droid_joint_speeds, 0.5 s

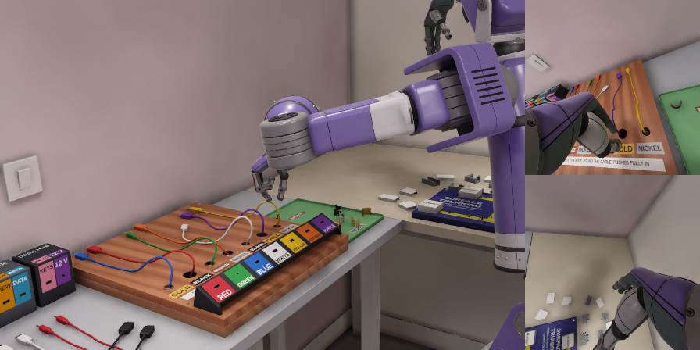R joints 134 27 -93 16 -92 106 -171, 562 -368 437, -44 18 -88, 83 -29 -47, 96, tips 15 -12 123, 21 106 124, 4 106 125, -13 107 122. L joints 84 66 -73 116 50 -91 93, 463 317 139, -9 -9 -99, -70 -70 13, 5, tips 15 -32 124, 16 -61 126, 7 -43 74, -10 -40 66. Torso joints 489. Base. Camera -764 1141 645, 80 -52 -29, -55 -83 -5

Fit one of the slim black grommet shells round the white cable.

[0.01, 0.02, 0.00, 0.05, 0.00, 0.01, 0.03, 0.00, 0.000, 0.000, 0.000, 0.000, 0.000, 0.000, 0.000, 0.000, 0.000, 0.000, 0.000, 0.000, 0.35, -1.08, -0.38, -0.64, 0.17, -0.68, 1.24, 0.95, 0.000, 0.000, 0.000, 0.000, 0.000, 0.000, 0.000, 0.000, 0.000, 0.000, 0.000, 0.000, -0.002, 0.000, 0.000, 0.000]
